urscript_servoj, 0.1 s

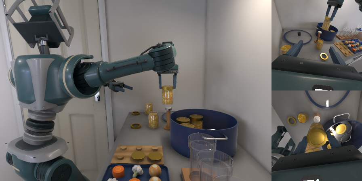R joints 125 72 -111 92 -79 101 -4, 432 -438 262, 0 1 -100, 39 -92 0, 65. L joints 64 19 -65 79 -58 46 -60, 513 -114 219, -3 -97 -24, -100 2 1, 90. Torso joints 414. Base. Camera -399 -732 392, 85 51 -17, 51 -86 -4
servoj([2.1761, 1.2580, -1.9455, 1.6122, -1.3792, 1.7608, -0.0659]) # right
rq_move(104) # right
servoj([1.1137, 0.3288, -1.1264, 1.3806, -1.0163, 0.7972, -1.0507]) # left
rq_move(47) # left
set_torso([0.414])
set_base([0.000, 0.000, 0.0000])

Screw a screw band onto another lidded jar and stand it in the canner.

servoj([2.2399, 1.3304, -1.9921, 1.5524, -1.4262, 1.8020, -0.2776]) # right
rq_move(126) # right
servoj([1.1137, 0.3298, -1.1263, 1.3818, -1.0164, 0.7968, -1.0503]) # left
set_base([0.000, 0.000, 0.0003])
